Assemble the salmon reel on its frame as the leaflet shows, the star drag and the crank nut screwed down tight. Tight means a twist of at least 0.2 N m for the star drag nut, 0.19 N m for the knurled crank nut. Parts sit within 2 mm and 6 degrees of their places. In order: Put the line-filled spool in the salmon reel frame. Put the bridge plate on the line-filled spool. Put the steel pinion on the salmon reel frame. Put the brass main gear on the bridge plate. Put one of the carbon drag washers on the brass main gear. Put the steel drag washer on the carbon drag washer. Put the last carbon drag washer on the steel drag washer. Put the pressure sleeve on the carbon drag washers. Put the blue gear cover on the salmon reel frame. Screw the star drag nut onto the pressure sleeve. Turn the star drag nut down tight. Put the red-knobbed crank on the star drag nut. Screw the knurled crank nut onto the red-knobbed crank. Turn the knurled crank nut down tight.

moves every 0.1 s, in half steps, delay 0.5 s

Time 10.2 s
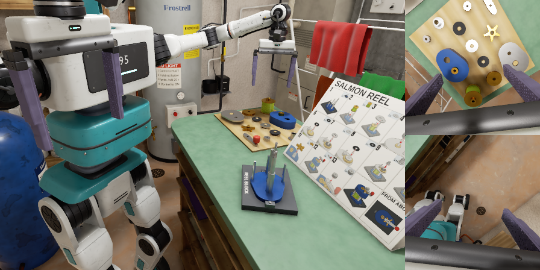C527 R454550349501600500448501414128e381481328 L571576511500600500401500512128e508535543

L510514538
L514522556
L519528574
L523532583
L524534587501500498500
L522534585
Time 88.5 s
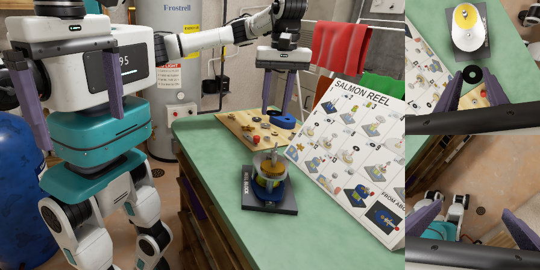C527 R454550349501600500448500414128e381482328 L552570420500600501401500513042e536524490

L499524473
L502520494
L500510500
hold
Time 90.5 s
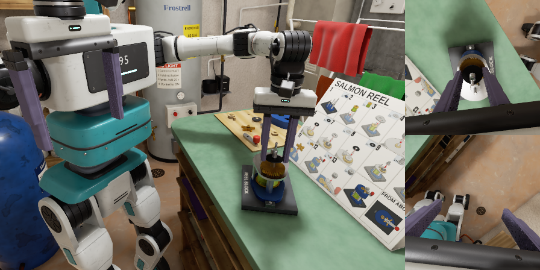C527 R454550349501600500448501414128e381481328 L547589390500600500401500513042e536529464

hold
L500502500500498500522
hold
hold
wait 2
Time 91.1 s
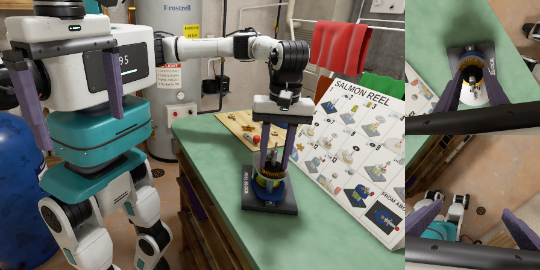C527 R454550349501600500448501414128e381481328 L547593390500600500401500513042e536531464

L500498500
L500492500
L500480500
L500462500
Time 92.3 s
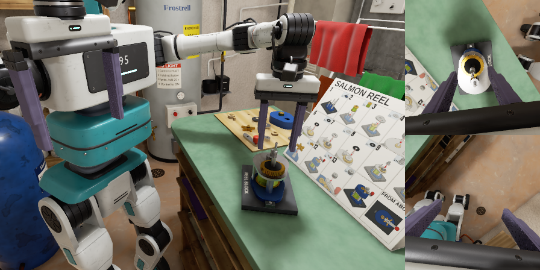C527 R454550349501600500448501414128e381481328 L547580390500600500401500512064e535525464

L519514605
L519518605
L519520605e482516590
L519524605e473512590
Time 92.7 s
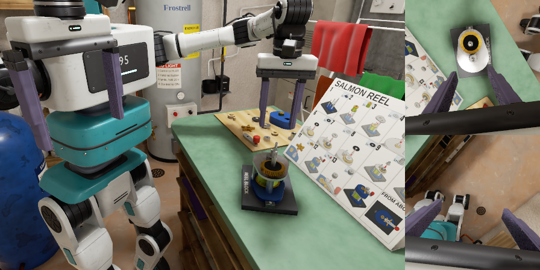C527 R454550349501600500448501414128e381481328 L551572407500600499401501512064e537523476

L520530603
L518532600
L518534600
L518538600
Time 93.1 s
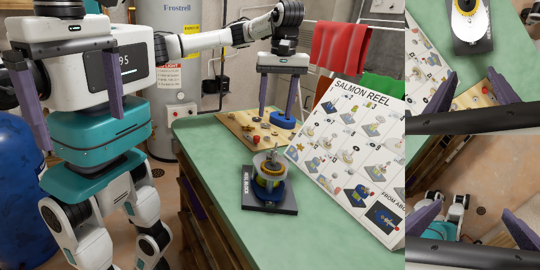C527 R454550349501600500448501414128e381481328 L555575430500600499401500512064e535527498

L519538598
L521538599
L520536601
L518536600
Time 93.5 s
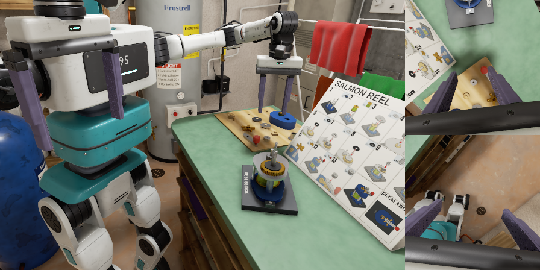C527 R454550349501600500448501414128e381482328 L559582453500600499401500512064e529531518

L518538600
L516542592
L513546574
L510544548
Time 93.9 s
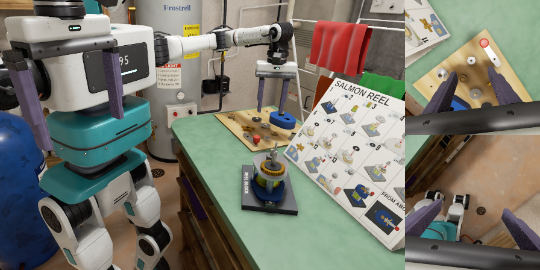C527 R454550349501600500448501414128e381481328 L563589472500600499401500512064e519535532

L504536522
L500524506
hold
hold
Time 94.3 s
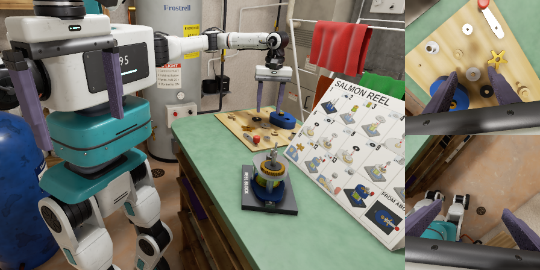C527 R454550349501600500448501414128e381481328 L567599496500600499401500512064e509538542

hold
L502510501500500500494
L502520501
L500532500
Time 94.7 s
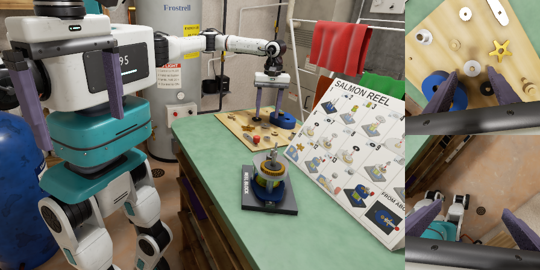C527 R454550349501600500448501414128e381481328 L568606501500600500401500512064e506539544

L501540498
L500536500
L500526500
L500512500
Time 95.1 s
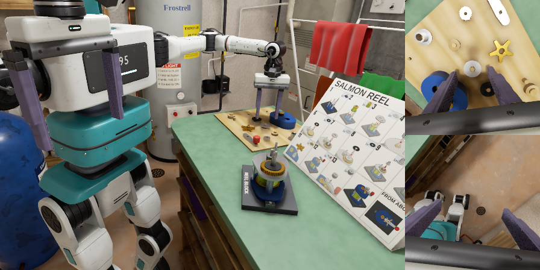C527 R454550349501600500448501414128e381481328 L568607501500600500401500512064e506539544

L500504500
hold
hold
L500500500500500500471
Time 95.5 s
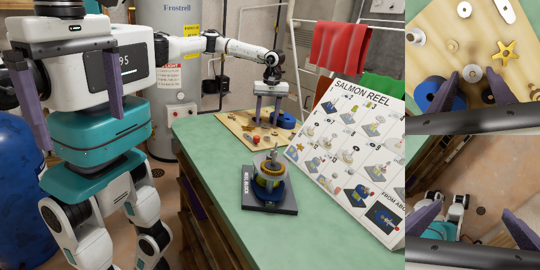C527 R454550349501600500448501414128e381481328 L568615501500600500401500512058e507539543

hold
hold
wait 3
L500498500
L500486500
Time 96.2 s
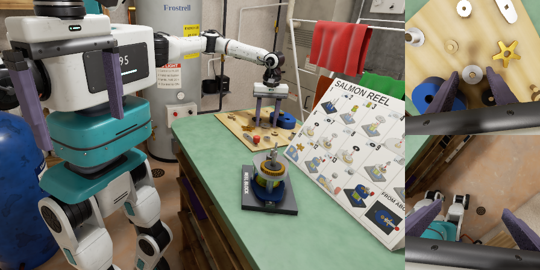C527 R454550349501600500448501414128e381481328 L568616501500600500401500512057e507540543

L501472498
L500448494
L497428487
L493422465
L487428441
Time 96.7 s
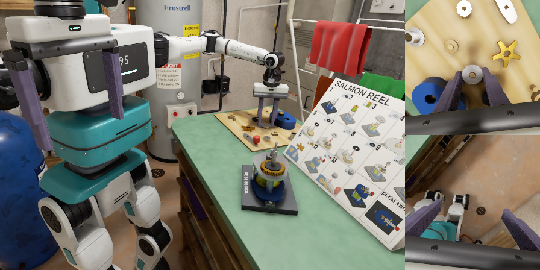C527 R454550349501600500448501414128e381481328 L568616501500600500401500512042e507540543

L485442419e536488468
L485454405e545484458
L482460400e546484452
L480460399e547484449
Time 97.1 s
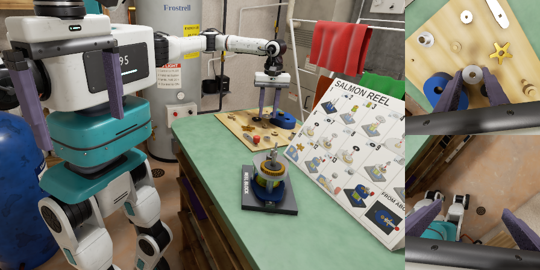C527 R454550349501600500448501414128e381481328 L568603498500600500401500512042e507539543

L482460398e547482442
L482462398
L482462400
L480460399
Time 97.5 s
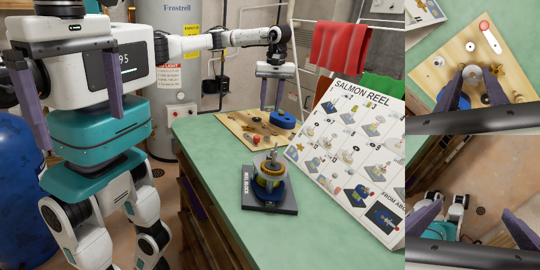C527 R454550349501600500448500414128e381481328 L565592482500600500401500512042e514536537

L480464397
L481468395
L481472395
L481478393
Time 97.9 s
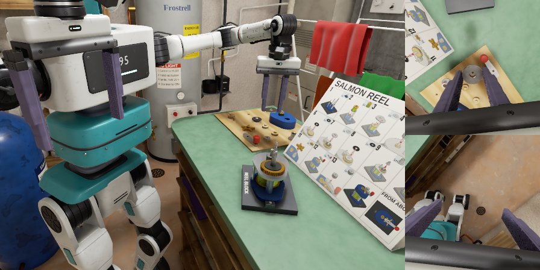C527 R454550349501600500448500414128e381482328 L560582457500600500401500512042e525532524

L481484393498502499500e513474408
L479488393
L480490391
L481494393
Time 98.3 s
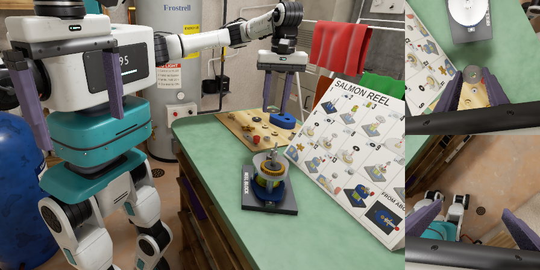C527 R454550349501600500448500414128e381481328 L556574435500600501401500512042e533528506

L483498402
L485502417
L491512448
L496520478
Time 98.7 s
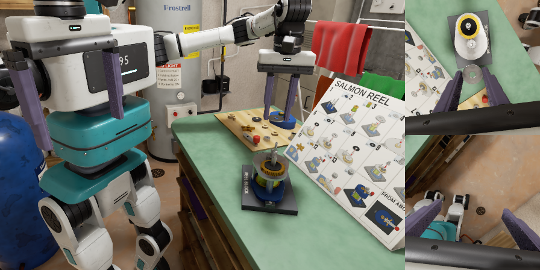C527 R454550349501600500448500414128e381481328 L551571411499600500401499513042e537523485

L499516496
L500506500
hold
hold
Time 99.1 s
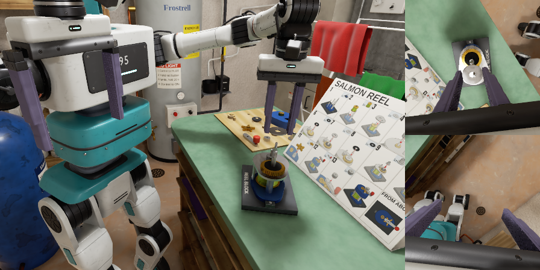C527 R454550349501600500448500414128e381481328 L548571391499600500401499513042e534521464

L500510500
L500522500
L502530501
L502532501
L499528502
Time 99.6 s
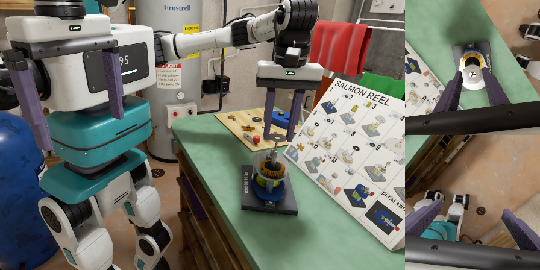C527 R454550349501600500448501414128e381481328 L547573390500600500401500513042e534522462

L499524502
L500526500
L500534500
L500538500
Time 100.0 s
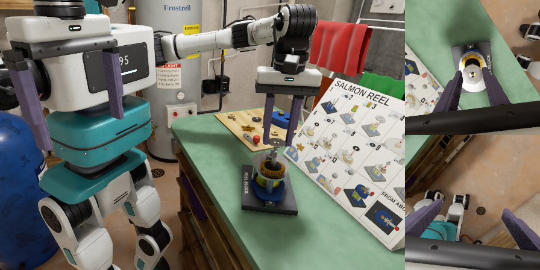C527 R454550349501600500448501414128e381481328 L547577390500600500401500513042e535524462

L500540500
L500530500
L500518500
hold
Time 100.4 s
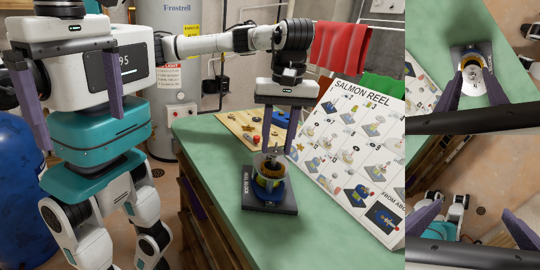C527 R454550349501600500448501414128e381481328 L547584390500600500401500513042e535527463

L500502500
hold
hold
L500500500500500500522
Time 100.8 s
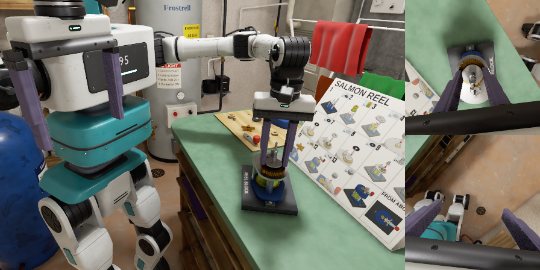C527 R454550349501600500448501414128e381481328 L547591390500600500401500513042e536531464

hold
hold
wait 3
L500494500
L500482500
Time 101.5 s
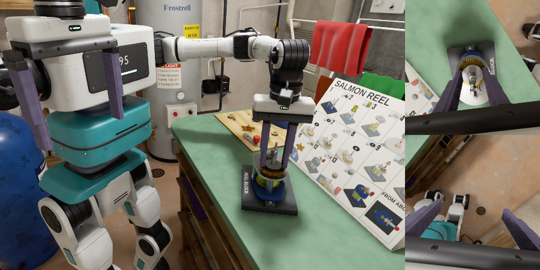C527 R454550349501600500448501414128e381481328 L547592390500600500401500513042e536531464

L500462500
L500438500
L501422504
L502418517
L504438545
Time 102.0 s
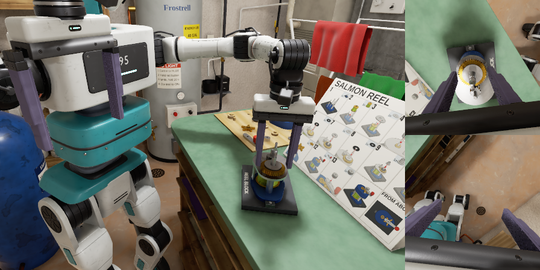C527 R454550349501600500448501414128e381481328 L547592390500600500401500513064e536531464

L509474579
L513500603
L514508609
L512510609
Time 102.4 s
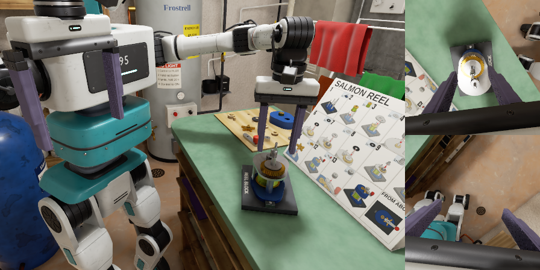C527 R454550349501600500448501414128e381481328 L547580390500600499401500513064e535525463

L510514608
L510516608e483512599
L512520607
L512522607
